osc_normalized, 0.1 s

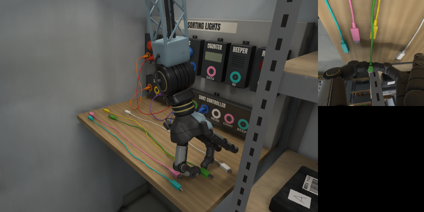R 646 -249 45, 12 -36 -92, 99 2 12, 9, tips 0 -18 157, 30 118 163, 0 14 159, -30 123 159. Camera 255 -535 447, 57 71 -40, 79 -62 3

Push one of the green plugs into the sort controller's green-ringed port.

[-0.066, 0.043, 0.081, 0.004, -0.001, 0.104, 1.00, 0.000, 0.000, 0.000, 0.000, 0.000, 0.000, 0.000, 0.000, 0.000, 0.000, 0.000, 0.000]
